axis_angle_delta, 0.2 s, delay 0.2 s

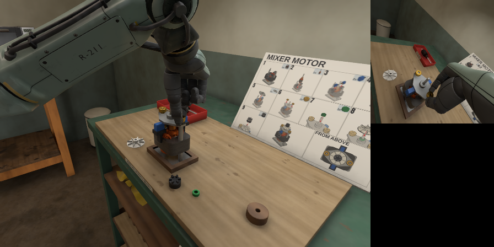R 649 81 157, -1 0 -100, 59 81 0, 3, tips 19 40 148, 22 73 150, 8 51 86, -13 49 76. Camera 524 -346 350, 27 86 -43, 96 -29 2

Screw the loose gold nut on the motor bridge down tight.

position: 0.0 0.0 0.0; rotation: -0.01 -0.01 -1.00 35.2; gripper: 0.0; thumb: 0.2 1.4 -0.4; index: 0.2 -1.4 -0.4; middle: 0.0 0.0 -0.6; ring: 0.0 0.1 -0.5
